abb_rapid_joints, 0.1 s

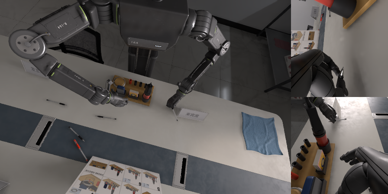R joints 91 46 -133 115 -64 33 172, 297 -120 172, -64 -2 -77, 39 86 -34, 81, tips 13 -16 101, 18 91 104, 3 95 102, -11 96 99, -24 93 82. L joints -35 52 -21 117 13 -19 -22, 286 244 42, 38 20 -90, -47 88 -1, 1, tips 14 -29 91, 15 -48 91, 5 -37 55, -8 -35 49, -18 -34 45. Torso joints 830. Base. Camera 623 -45 935, -40 10 -91, -7 99 14
T_ROB_R: MoveAbsJ [90.8,45.6,-133.5,114.6,-64.3,33.1,172.3], vmax, fine, tool0;
T_ROB_R: g_MoveTo 80.6;
T_ROB_R: Set_thumb [12.5,-15.8,100.7];
T_ROB_R: Set_index [17.5,90.7,103.5];
T_ROB_R: Set_middle [3.3,94.9,102.3];
T_ROB_R: Set_ring [-10.9,95.6,99.4];
T_ROB_R: Set_little [-23.5,92.5,82.3];
T_ROB_L: MoveAbsJ [-34.7,51.6,-21.2,116.8,13.2,-19.4,-21.6], vmax, fine, tool0;
T_ROB_L: g_MoveTo 1.5;
T_ROB_L: Set_thumb [14.1,-28.5,90.5];
T_ROB_L: Set_index [15.4,-48.1,91.2];
T_ROB_L: Set_middle [5.4,-37.1,55.3];
T_ROB_L: Set_ring [-8.2,-34.9,49.3];
T_ROB_L: Set_little [-18.3,-33.9,44.5];
Set_torso [829.7];
Set_base [0.0,0.0,0.0];

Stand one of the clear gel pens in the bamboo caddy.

T_ROB_R: MoveAbsJ [90.9,45.6,-133.6,114.7,-64.4,33.0,172.4], vmax, fine, tool0;
T_ROB_R: Set_thumb [12.4,-16.1,100.5];
T_ROB_R: Set_index [17.2,94.4,101.3];
T_ROB_R: Set_middle [3.3,95.0,102.3];
T_ROB_R: Set_ring [-10.9,95.8,98.9];
T_ROB_R: Set_little [-23.6,92.8,82.5];
T_ROB_L: MoveAbsJ [-32.2,58.0,-24.8,123.0,24.0,-25.4,-17.2], vmax, fine, tool0;
T_ROB_L: g_MoveTo 0.0;
T_ROB_L: Set_thumb [15.1,-32.5,88.5];
T_ROB_L: Set_index [16.4,-45.1,89.2];
T_ROB_L: Set_middle [5.4,-37.4,56.6];
T_ROB_L: Set_ring [-8.3,-34.9,49.5];
T_ROB_L: Set_little [-18.1,-33.8,44.8];
Set_base [0.1,0.0,0.0];
